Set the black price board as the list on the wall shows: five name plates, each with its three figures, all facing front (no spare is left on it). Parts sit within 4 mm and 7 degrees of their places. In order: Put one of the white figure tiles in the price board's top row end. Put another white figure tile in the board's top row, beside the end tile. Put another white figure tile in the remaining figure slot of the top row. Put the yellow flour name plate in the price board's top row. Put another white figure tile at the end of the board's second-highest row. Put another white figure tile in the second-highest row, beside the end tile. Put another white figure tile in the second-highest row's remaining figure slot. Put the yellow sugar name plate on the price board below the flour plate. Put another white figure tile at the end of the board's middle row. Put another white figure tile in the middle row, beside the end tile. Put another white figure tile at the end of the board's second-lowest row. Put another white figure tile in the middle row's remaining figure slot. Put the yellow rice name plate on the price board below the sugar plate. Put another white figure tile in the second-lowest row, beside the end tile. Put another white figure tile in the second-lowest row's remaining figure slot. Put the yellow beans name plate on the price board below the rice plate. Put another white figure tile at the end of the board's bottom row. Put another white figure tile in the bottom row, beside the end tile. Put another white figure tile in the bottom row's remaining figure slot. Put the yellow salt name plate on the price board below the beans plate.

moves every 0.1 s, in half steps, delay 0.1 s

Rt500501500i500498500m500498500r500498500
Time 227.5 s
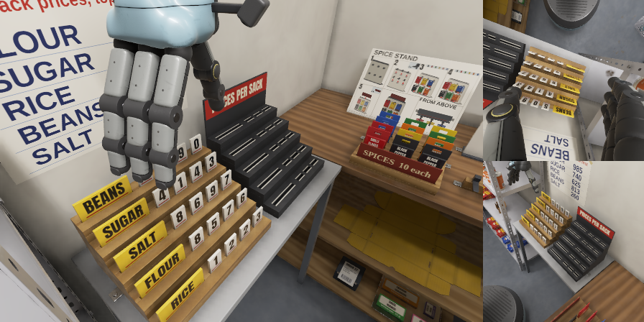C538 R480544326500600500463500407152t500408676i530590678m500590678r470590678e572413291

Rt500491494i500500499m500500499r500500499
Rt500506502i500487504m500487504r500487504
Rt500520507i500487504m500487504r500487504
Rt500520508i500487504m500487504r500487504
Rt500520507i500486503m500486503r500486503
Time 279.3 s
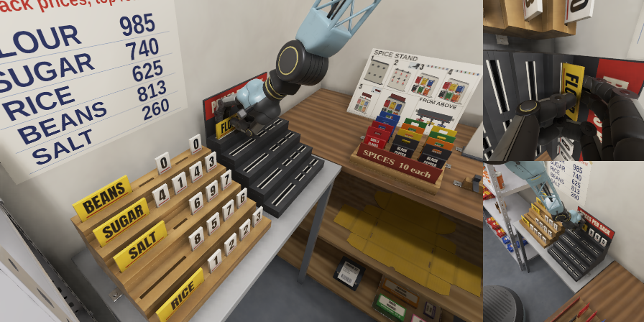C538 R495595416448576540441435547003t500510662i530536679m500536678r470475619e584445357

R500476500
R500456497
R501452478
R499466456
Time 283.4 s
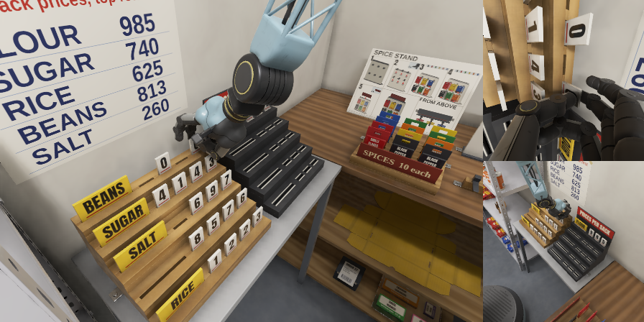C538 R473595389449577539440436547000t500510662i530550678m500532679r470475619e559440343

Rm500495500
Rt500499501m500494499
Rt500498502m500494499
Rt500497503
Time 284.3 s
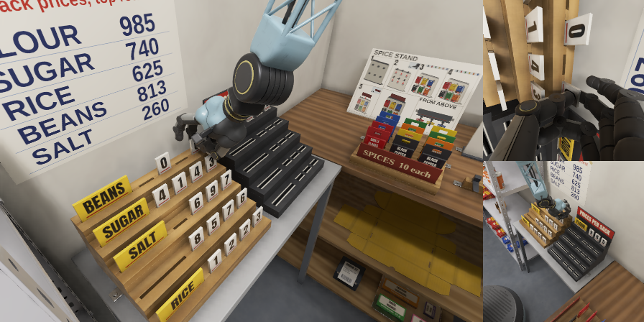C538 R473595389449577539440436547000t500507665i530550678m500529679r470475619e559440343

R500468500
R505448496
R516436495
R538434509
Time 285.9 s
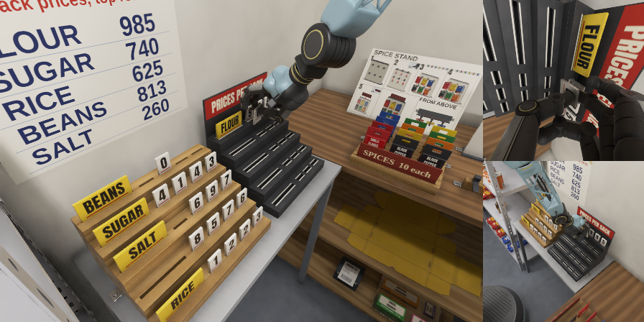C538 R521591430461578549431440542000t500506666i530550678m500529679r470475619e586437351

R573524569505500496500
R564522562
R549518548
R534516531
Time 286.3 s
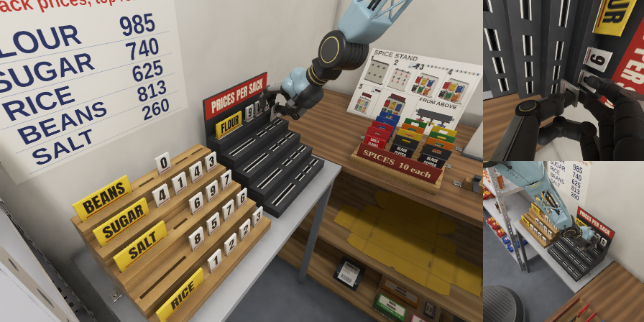C538 R533595442462578550431441541000t500506666i530550678m500529679r470475619e597443359

R523512520
R510508510
hold
hold
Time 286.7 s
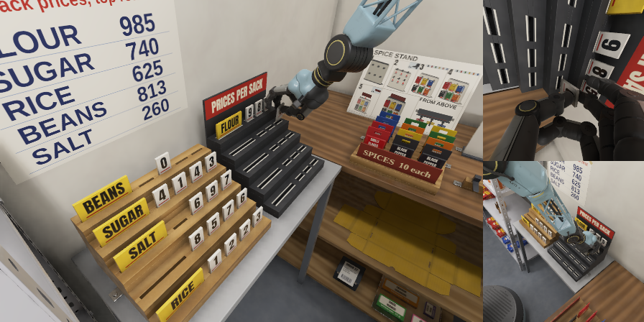C538 R536597445462578550431440540000t500506666i530550678m500529679r470475619e601446361

hold
R498498499496502495500
R498494499493502487500
R493494500491502485500
R494502501
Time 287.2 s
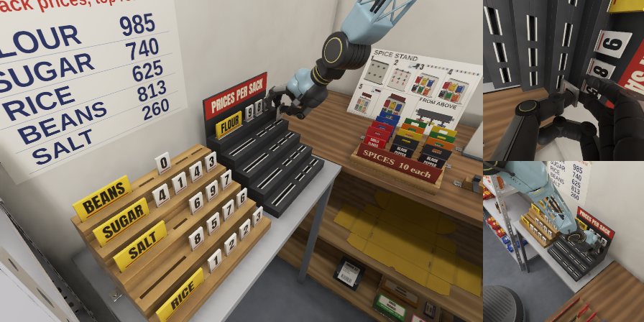C538 R536596444467581548428446543000t500506666i530550678m500529679r470475619e593443358

R495506504
R498510503
R493508500
R495506496
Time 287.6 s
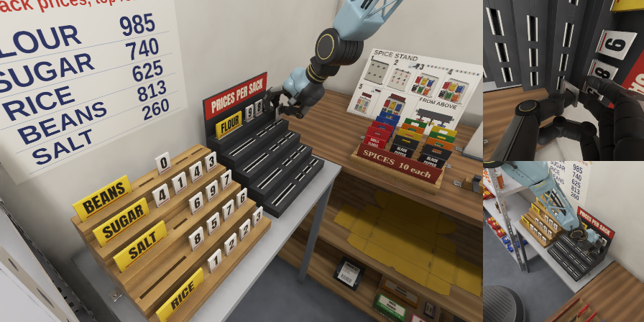C538 R535598445469583547427448544000t500506666i530550678m500529679r470475619e590445359

R496504495
R498504493
R498504496499500502500
R502506504492500507500
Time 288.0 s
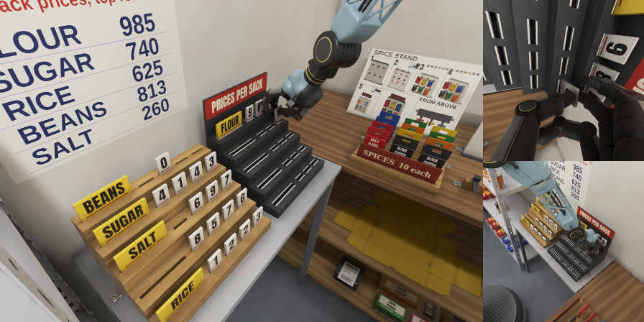C538 R534599444469583546427448544000t500506666i530550678m500529679r470475619e590445359

R507506510486500512500
R510508510483500512500
R505506509486498512500
R502506507489498511500
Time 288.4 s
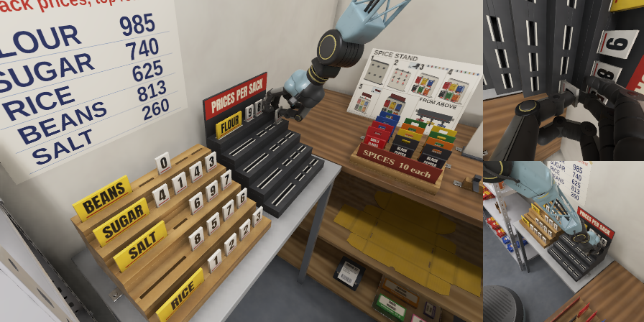C538 R535601445462585538431447550000t500506666i530550678m500529679r470475619e605451364

R504506508491498508500
R505508504
R500506500498500503500
hold
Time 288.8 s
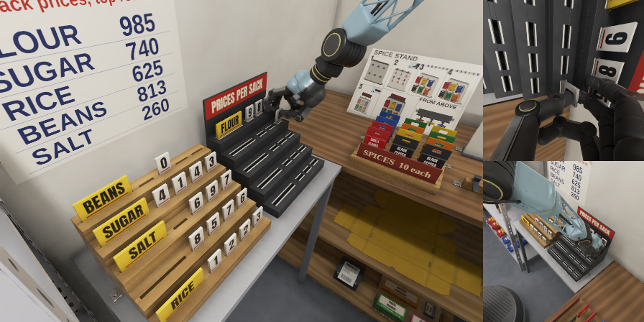C538 R535602446459585534433447552000t500506666i530550678m500529679r470475619e612455367

hold
hold
Rt500502497m500505500
Rt500503496
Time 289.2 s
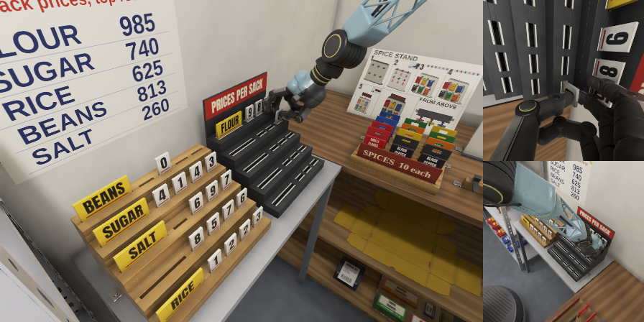C538 R535603446459585534433447552000t500506666i530550678m500529679r470475619e613456367

Rt500504495
Rt500502497m500505500
Rt500500499
Rt500499501m500502499
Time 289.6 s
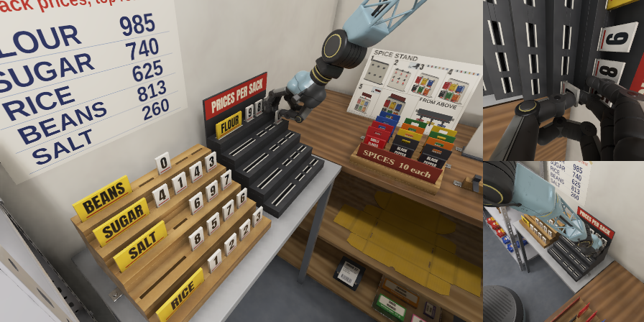C538 R535603446458585534433447552002t500509662i530550678m500535679r470475619e613456367

Rm500501499
hold
hold
R500476500t500500501
R497454498
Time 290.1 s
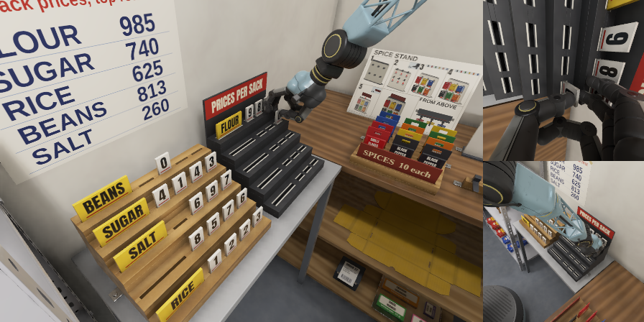C538 R535601446458585534433447552005t500508663i530550678m500536679r470475619e613454367

R488450483
R472464464
R453482443
R440494424
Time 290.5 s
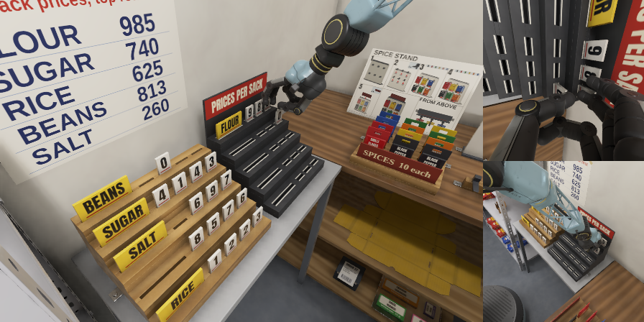C538 R530593440458584534433446552005t500508664i530550678m500536679r470475619e609446361

R433502413
R432506412502500501500
R432506415504500505500
R435506414504500505500
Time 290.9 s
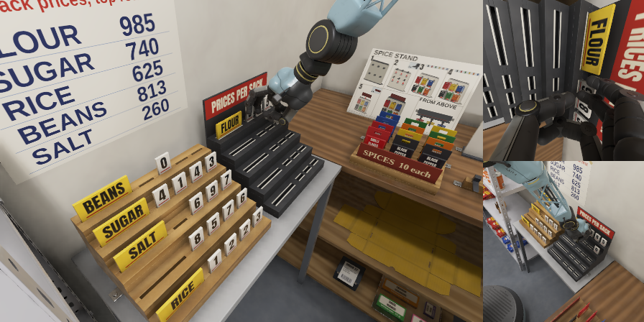C538 R515594421457583535434445551005t500508664i530550678m500536679r470475619e594440356

R435504414504498505500e447488480
R430504414504498505500e449492484
R433506413504500508500e447496484
R432506415504500508500e440496479
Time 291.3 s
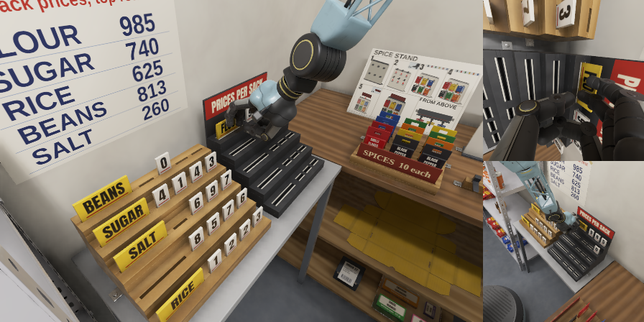C538 R499595401452580537438439549005t500508664i530550678m500536679r470475619e583438352

R433506413504500505500e437498477
R435506414504500505500e434498474
R435506414e431500472
R435506417500500503500e429500468
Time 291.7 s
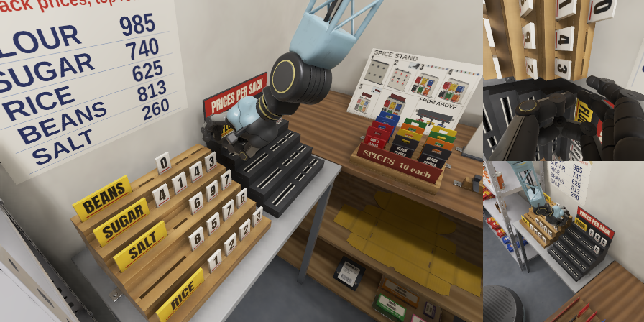C538 R487596385450577539439437548005t500508664i530550678m500536679r470475619e569438346

R441504426e436500466
R452504441
R469506458
R481508473
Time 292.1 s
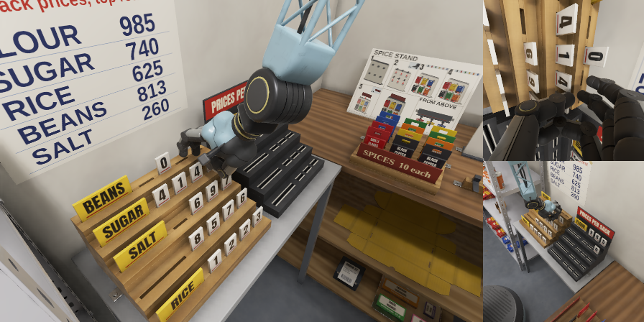C538 R477597372449577539440436548005t500508664i530550678m500536679r470475619e557438340

R490506487
hold
hold
hold
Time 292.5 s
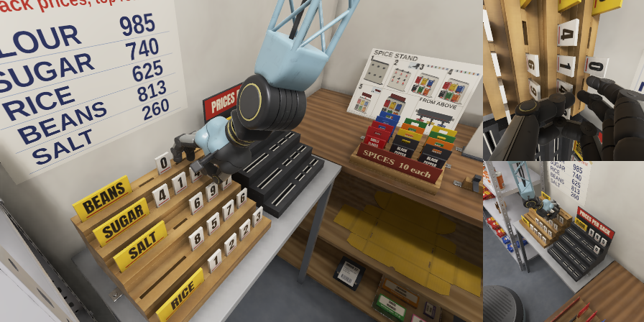C538 R475598370449577539440436548005t500508664i530550678m500536679r470475619e555438339

R502508501
R501518498
R501522498
R500522500
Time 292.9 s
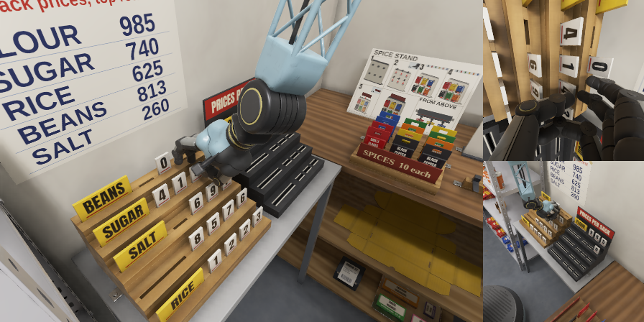C538 R475601370449577539440436548005t500508664i530550678m500536679r470475619e554441341

R498516503
R495512504
R496506502
hold
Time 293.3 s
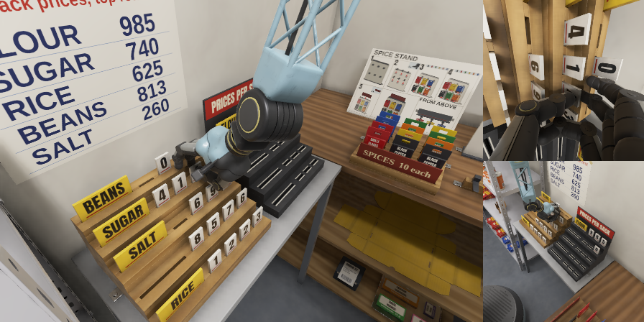C538 R475604371449577539440436548005t500508664i530550678m500536679r470475619e553443342

hold
R500500500m500495500
Rm500496501
hold
Rm500496501
